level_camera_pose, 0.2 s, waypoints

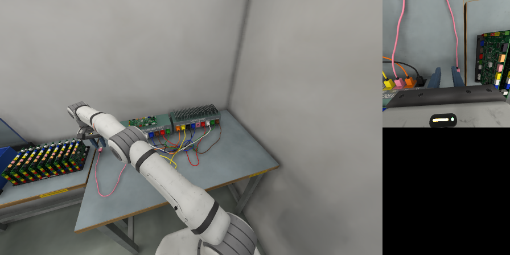R -501 560 525, 0 100 -1, -96 0 -28, 27. Base. Camera 644, 0 64 77, 100 0 0
R375640381500600499404500472027 B500500500

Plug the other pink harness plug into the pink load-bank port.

R374641382499600502404500472027
